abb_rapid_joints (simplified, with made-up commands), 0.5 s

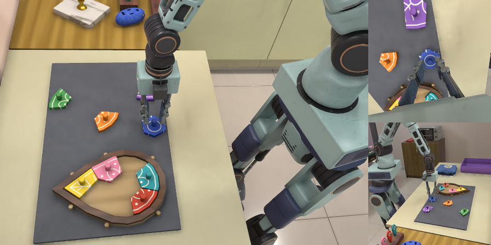R joints 35 38 14 121 -21 23 -84, 404 -156 60, 0 0 -100, -98 18 0, 31. Torso joints 428. Base. Camera 622 389 827, -30 -52 -80, -93 35 12
MoveAbsJ [34.8,37.5,13.8,121.4,-20.9,23.2,-83.8], v10, fine, tool0;
g_MoveTo 30.8;
Set_torso [428.3];
Set_base [0.0,0.0,0.0];

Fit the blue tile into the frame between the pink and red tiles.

MoveAbsJ [33.7,39.8,12.5,121.1,-21.8,21.2,-83.0], v40, fine, tool0;
g_MoveTo 0.0;
